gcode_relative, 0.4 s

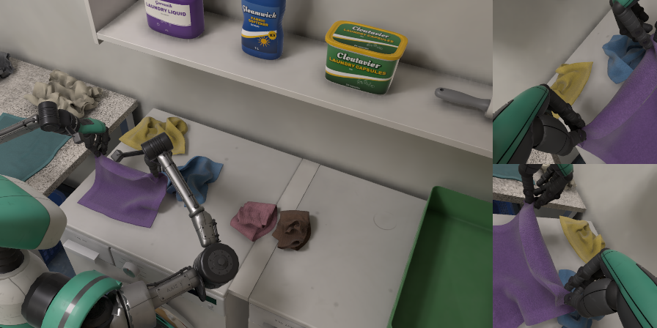R 558 -49 990, 0 0 -100, 75 66 0, 1, tips 15 37 125, 22 53 126, 3 53 127, -13 47 121, -27 49 109. L 554 140 992, 1 -1 -100, -95 31 -1, 0, tips 16 -36 125, 21 -51 126, 8 -50 125, -13 -47 122, -28 -49 109. Base. Camera -224 -719 2066, 62 30 -72, 44 -90 0

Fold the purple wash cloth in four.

T1 G91 G1 X5.3 Y0.1 Z2.8 A0.0 B0.0 C0.0 S0.0
T2 G91 G1 X5.2 Y0.1 Z3.3 A0.0 B0.0 C0.0 S0.0
